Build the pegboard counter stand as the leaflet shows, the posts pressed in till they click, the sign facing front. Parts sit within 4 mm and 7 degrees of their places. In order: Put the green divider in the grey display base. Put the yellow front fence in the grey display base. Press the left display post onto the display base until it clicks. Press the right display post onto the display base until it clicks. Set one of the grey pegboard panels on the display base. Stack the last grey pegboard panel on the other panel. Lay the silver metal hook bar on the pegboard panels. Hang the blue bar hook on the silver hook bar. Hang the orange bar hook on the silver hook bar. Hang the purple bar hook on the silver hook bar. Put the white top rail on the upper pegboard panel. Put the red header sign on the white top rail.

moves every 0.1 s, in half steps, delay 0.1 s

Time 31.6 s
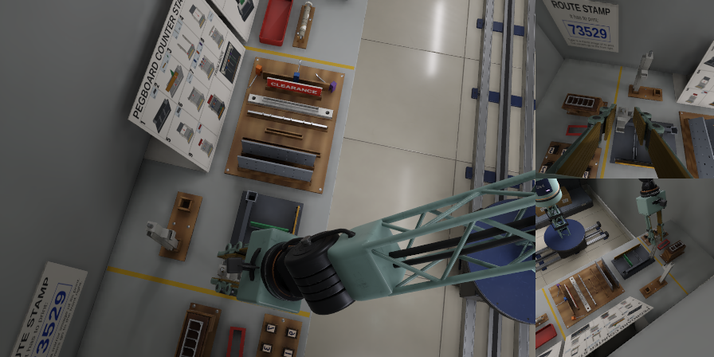C571 R481720279452587511523500597043e614575285

R484472503
R477460504
R473456505
R474458507
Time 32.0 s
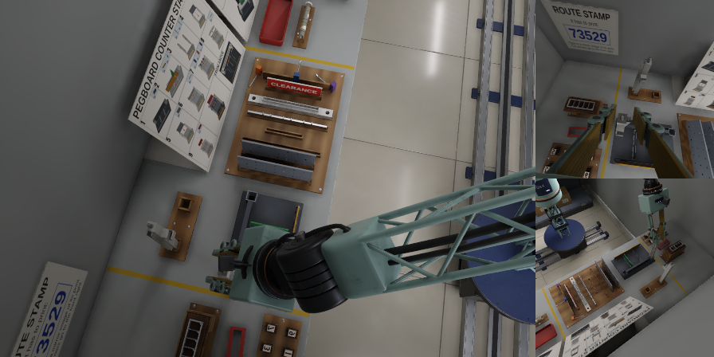C571 R477714280453588511523500597043e614574286

R480462507
R481468509
R479474513500500500503
R462484526
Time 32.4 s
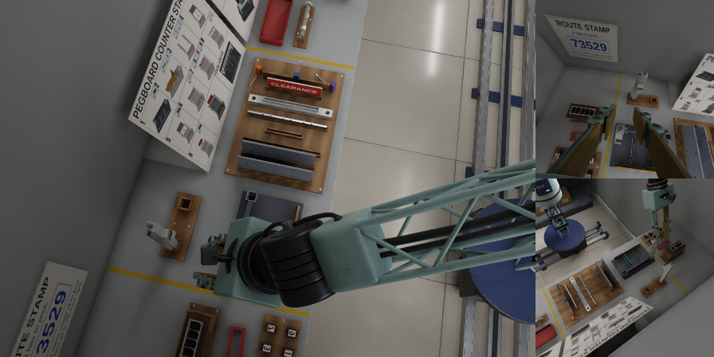C571 R472705282454588511523500597043e614574288

R443494542
R429500552
R421500556
R429502552
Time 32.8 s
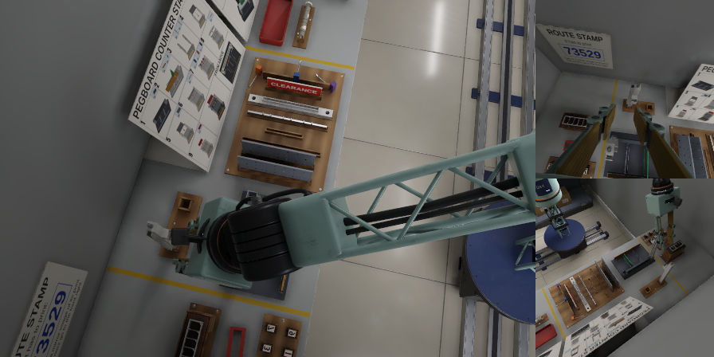C571 R458704292455589511523499597046e606588294

R443506542
R466512525
R485520510
R494518502
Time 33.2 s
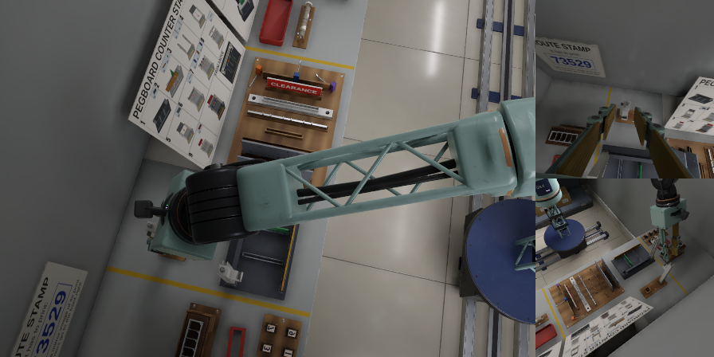C571 R450706298455589511523500597046e601599298

R500510500
hold
hold
R493512501
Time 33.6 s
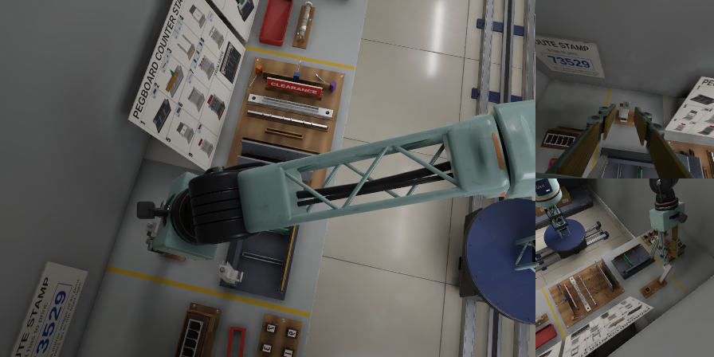C571 R450708298453588511523500597046e601598297

R486524502
R481536503
R480538504
R480536504
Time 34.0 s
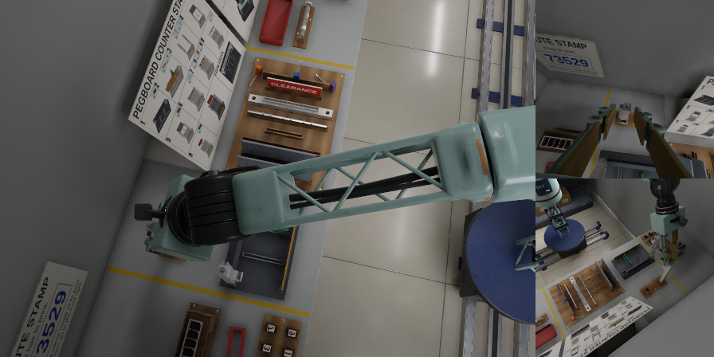C571 R446714299454588511523500597046e598607298

R480538504
R483534505
R486526505
R491514502
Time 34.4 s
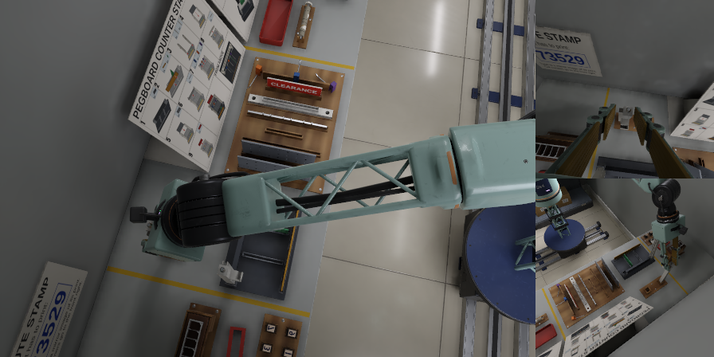C571 R442721300454588511523500597046e595617298

hold
R500498500
R500502500500500500460
R500502500500500500460
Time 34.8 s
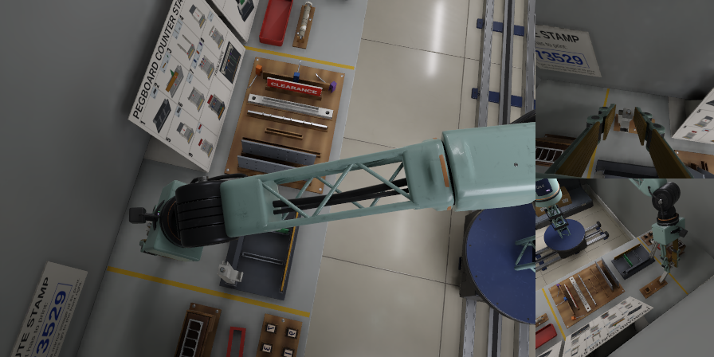C571 R442722300454588511523500597046e595618298

R500500500500500500460
hold
R500500500500500500466
hold
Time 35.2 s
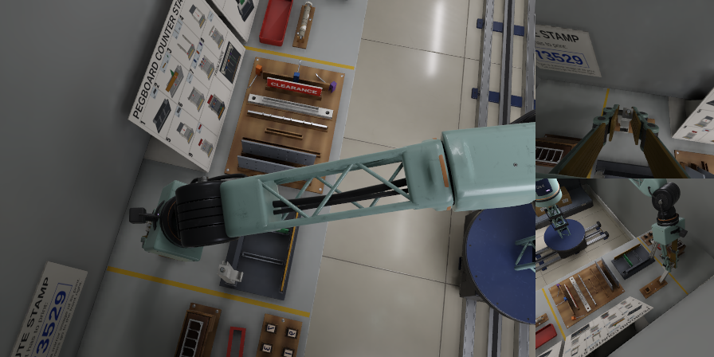C571 R442722300454588511523500597028e595617298

hold
hold
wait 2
R500486500
R500470500
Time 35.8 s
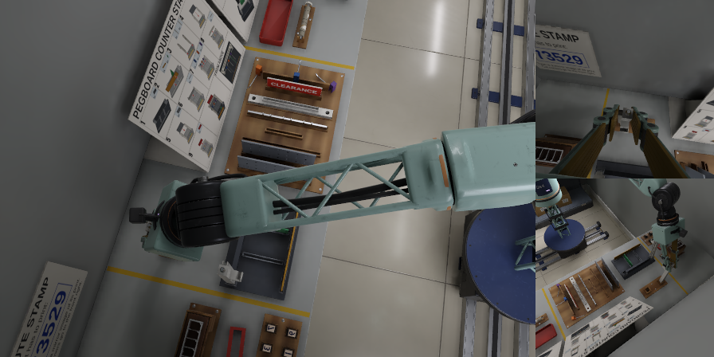C571 R442720300453588511523500597028e595617298

R501456502
R501456502
R501460502
R508466503
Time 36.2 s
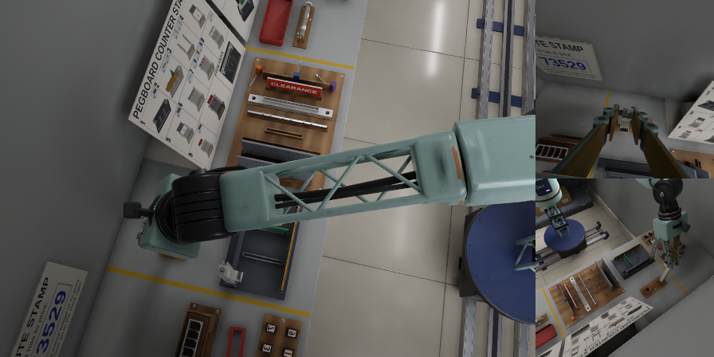C571 R442711300453588511522500597028e597612298

R527476516
R546486528
R568492541
R583492549
